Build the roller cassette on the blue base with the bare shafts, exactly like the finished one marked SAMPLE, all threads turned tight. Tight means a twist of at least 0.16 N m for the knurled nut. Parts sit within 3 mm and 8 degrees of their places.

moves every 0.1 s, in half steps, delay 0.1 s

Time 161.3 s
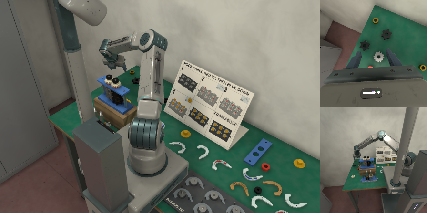C541 R438754622510587549598500481071e490664537

R458592564503470501500e475598537
R464582554501474502500
R476562536501482502500
R487544518503490501500
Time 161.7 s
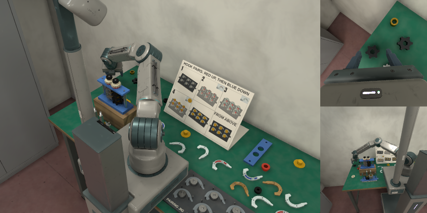C541 R430772634500587549600500501071e485683545

R497522506
hold
R500498500500500500500
hold
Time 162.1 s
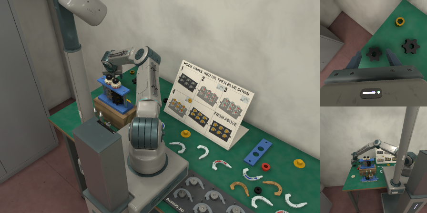C541 R429776635498586550600500504071e483689546

hold
R500522500500498500500
R500542500
R500552500
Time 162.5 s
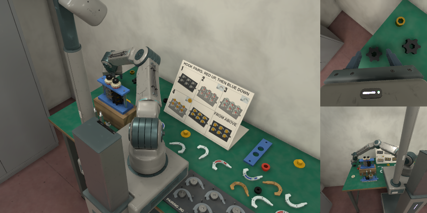C541 R429779635498587550600500504071e483689546

R498540501
R500524500
hold
R503500501
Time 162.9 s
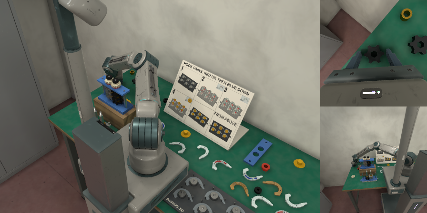C541 R429786635498587550600500505071e481694547

R502500499500500500460
R500500500500500500460
R500502500500500500460
R500502500500500500490
R500502500500500500490
R500502500500500500490
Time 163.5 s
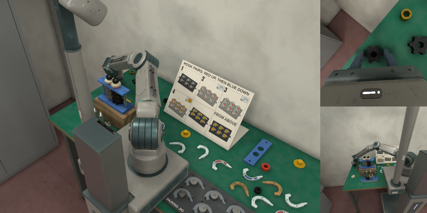C541 R429786635498587550600500504057e481694547

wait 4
R501478497
R497454490500506500500e509470495
R486430462500522500500
R474426428498538501500
R463424404500550500500
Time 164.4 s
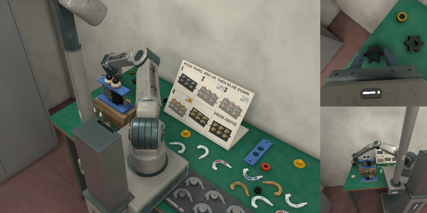C541 R428779633501587550600500499057e482689546

R460428394499558498500
R458430391499560498500
R458430391497560499500e447444470
R459430388498560501500e449452469
